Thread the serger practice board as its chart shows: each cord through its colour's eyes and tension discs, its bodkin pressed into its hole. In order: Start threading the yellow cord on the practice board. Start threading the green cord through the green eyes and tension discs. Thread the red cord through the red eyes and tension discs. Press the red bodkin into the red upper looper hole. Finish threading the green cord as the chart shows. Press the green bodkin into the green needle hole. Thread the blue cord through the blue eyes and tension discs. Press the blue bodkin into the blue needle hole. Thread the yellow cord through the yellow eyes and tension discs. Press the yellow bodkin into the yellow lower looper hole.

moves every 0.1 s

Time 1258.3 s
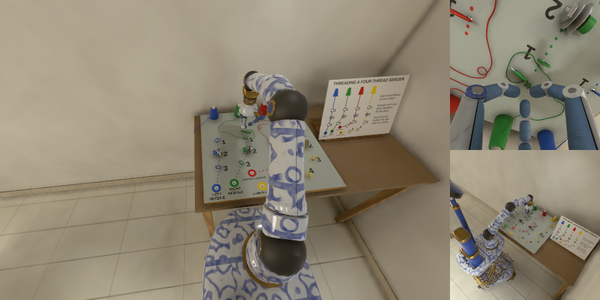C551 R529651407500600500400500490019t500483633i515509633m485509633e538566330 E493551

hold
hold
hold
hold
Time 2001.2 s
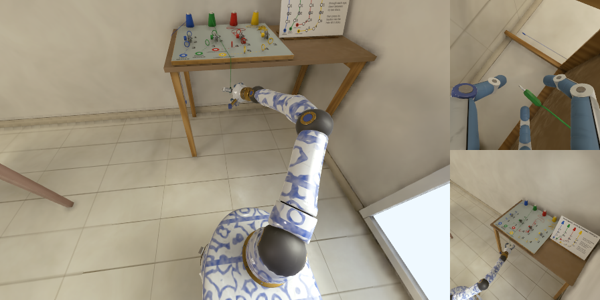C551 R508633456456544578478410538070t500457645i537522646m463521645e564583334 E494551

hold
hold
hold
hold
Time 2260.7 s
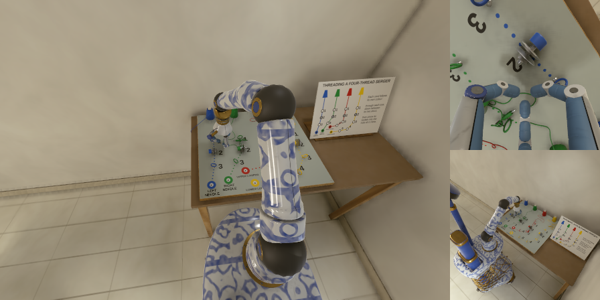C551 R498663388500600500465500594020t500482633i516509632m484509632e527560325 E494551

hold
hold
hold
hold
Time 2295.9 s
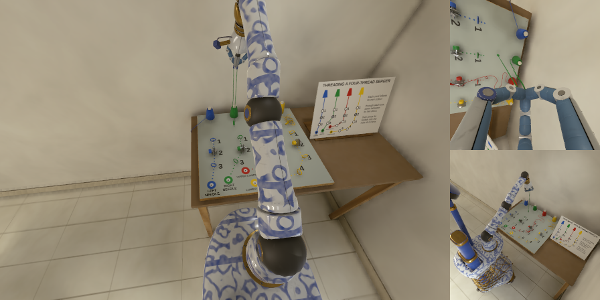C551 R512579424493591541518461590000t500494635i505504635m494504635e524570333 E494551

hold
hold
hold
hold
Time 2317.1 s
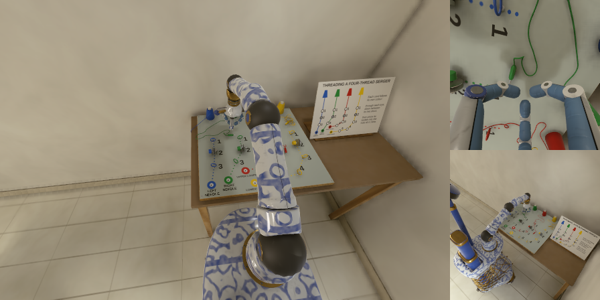C551 R511659416500600500517500599019t500483632i515508633m485509632e526579338 E494551

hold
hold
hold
R496517491
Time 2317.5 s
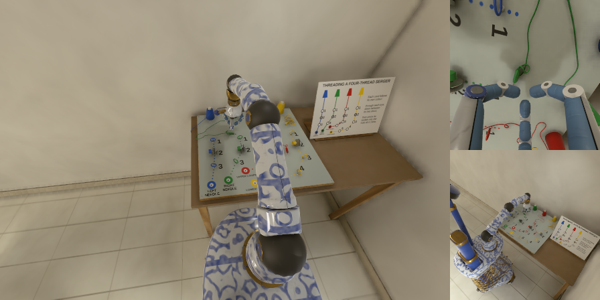C551 R511660416500600501517499599019t500483632i515508633m485509632e526579338 E494551

R492532483
R493527487t500500501e501498499
R497514496
R500506499
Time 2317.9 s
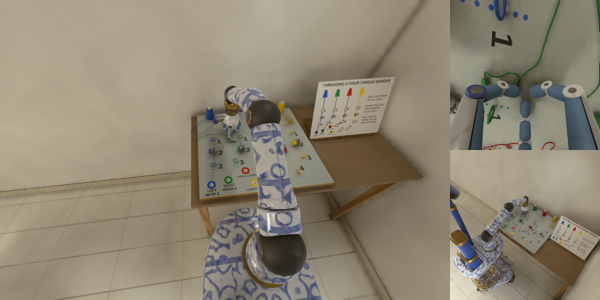C551 R509670411500600500517500599019t500483633i515508633m485509632e526578337 E494551

hold
hold
hold
hold
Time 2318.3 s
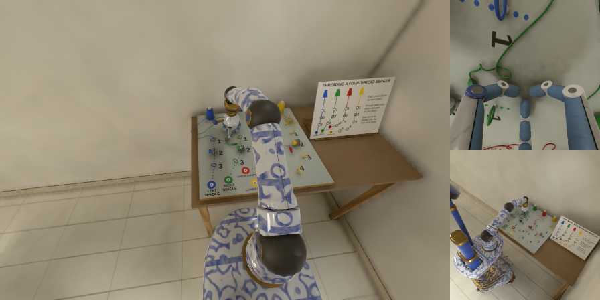C551 R509670411500600500517500599019t500483633i515508633m485509632e527578337 E494551

hold
R501490500
R500482500
R500486500
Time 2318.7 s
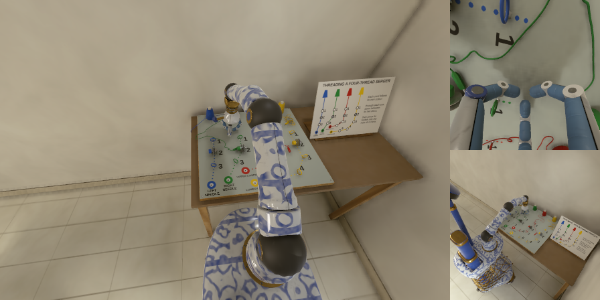C551 R509665411500600501517499599019t500483633i515508633m485509632e527576337 E494551

hold
hold
hold
hold
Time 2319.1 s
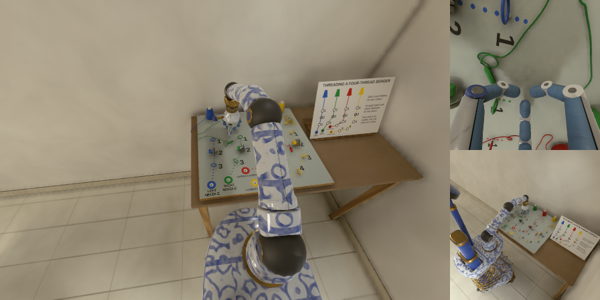C551 R509665411500600500517500599019t500483633i515508633m485509632e527576336 E494551

hold
hold
R501495487
R502492474
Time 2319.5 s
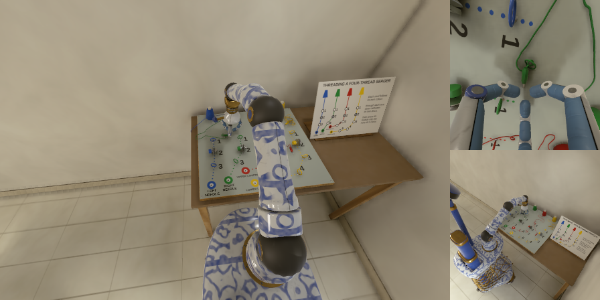C551 R509664407500600500517500599019t500483633i515508633m485509632e527573335 E494551

R502490466
R502494465
R502502469
R501509475
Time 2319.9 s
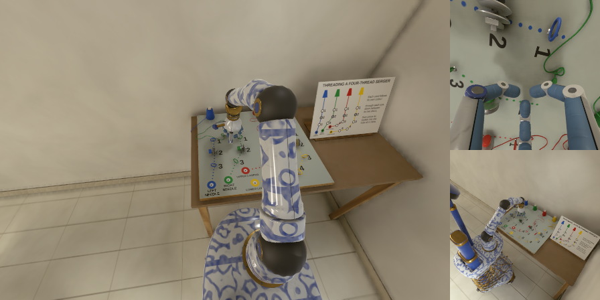C551 R510663394500600501517499599019t500483633i515508633m485509632e528561326 E494551

R501508486
R500503495
hold
hold
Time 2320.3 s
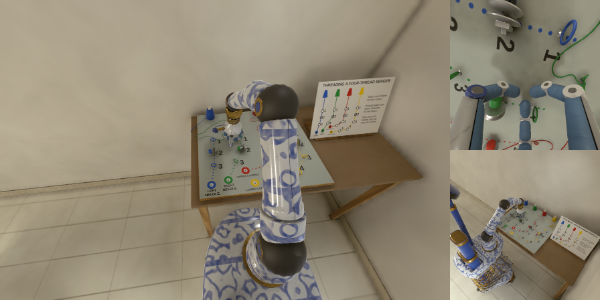C551 R510665391500600500517500599019t500483633i515508633m485509632e529559325 E494551

hold
hold
hold
hold
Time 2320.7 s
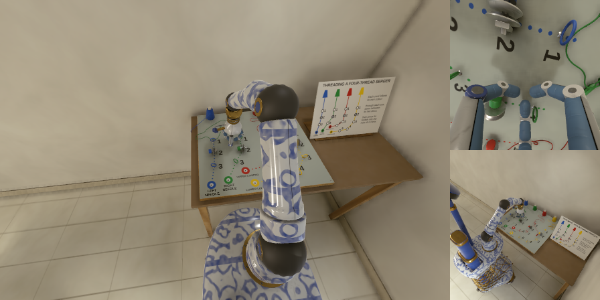C551 R510665391500600500517500599019t500483633i515508633m485509632e529559325 E494551

hold
hold
hold
hold
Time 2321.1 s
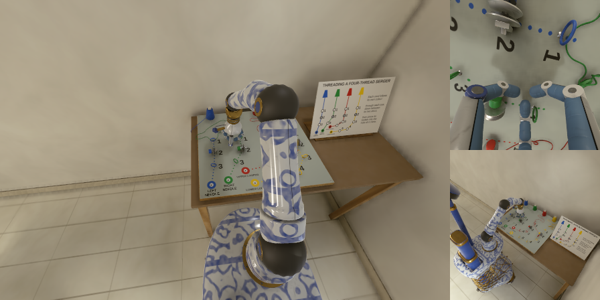C551 R510665391500600500517500599019t500483633i515508633m485509632e529559325 E494551

hold
hold
hold
hold
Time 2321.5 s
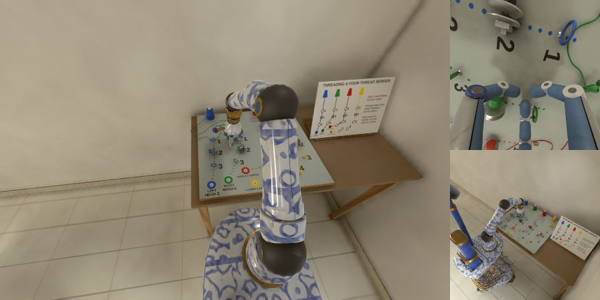C551 R510665391500600500517500599019t500483633i515508633m485509632e529559325 E494551

hold
hold
R493500515
R485500531
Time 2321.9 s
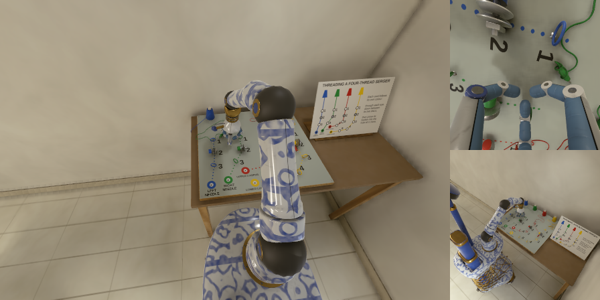C551 R508665396500600500517500599019t500483633i515508633m485509632e528561326 E494551

R481501538
R481500539
R482500538
R484500534
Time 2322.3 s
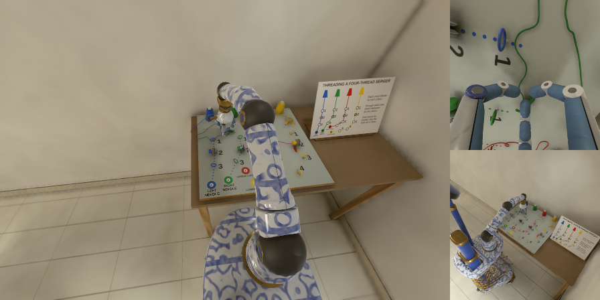C551 R500665412500600499517501599019t500483633i515508633m485509632e522577337 E494551

R490500521
hold
hold
hold
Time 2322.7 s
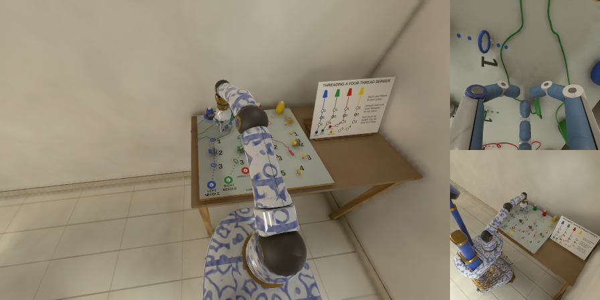C551 R498665416500600500517500599019t500483633i515508633m485509632e520584340 E494551

hold
hold
hold
hold
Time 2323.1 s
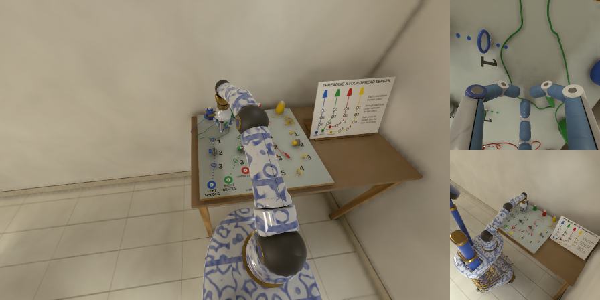C551 R498665416500600500517500599019t500483633i515508633m485509632e520584340 E494551

hold
hold
hold
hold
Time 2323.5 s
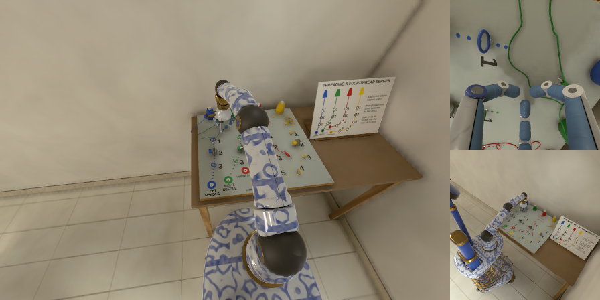C551 R498665416500600500517500599019t500483633i515508633m485509632e520584339 E494551

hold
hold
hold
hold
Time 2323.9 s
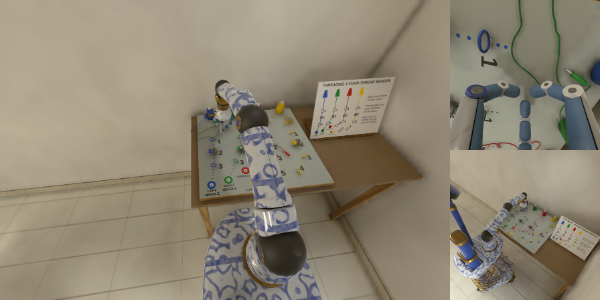C551 R498665416500600500517500599019t500483633i515508633m485509632e520584339 E494551

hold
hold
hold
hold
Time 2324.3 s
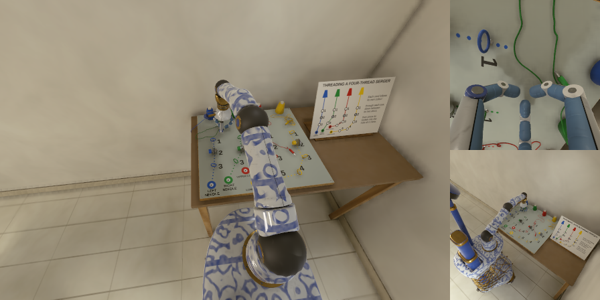C551 R498665416500600500517500599019t500483633i515508633m485509632e520584339 E494551

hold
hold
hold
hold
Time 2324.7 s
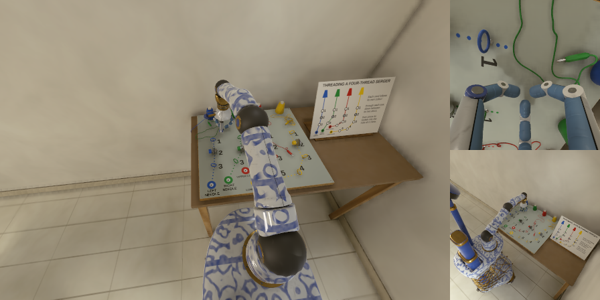C551 R498665416500600500517500599019t500483633i515508633m485509632e520584339 E494551

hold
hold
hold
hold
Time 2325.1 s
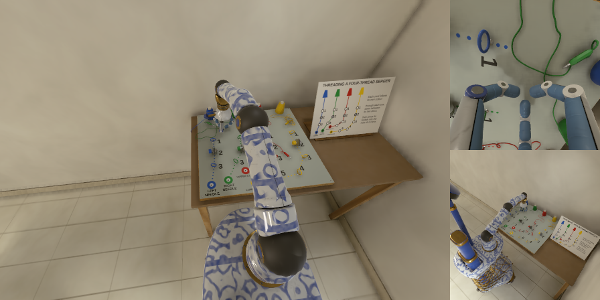C551 R498665416500600500517500599019t500483633i515508633m485509632e520584339 E494551

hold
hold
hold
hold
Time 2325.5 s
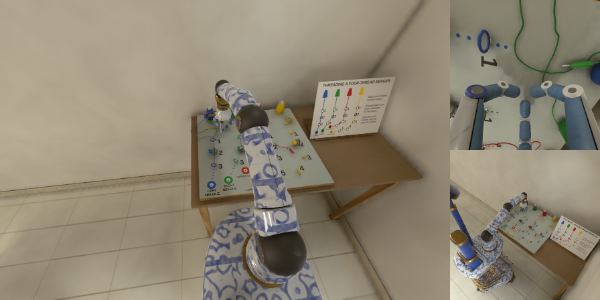C551 R498665416500600500517500599019t500483633i515508633m485509632e520584339 E494551

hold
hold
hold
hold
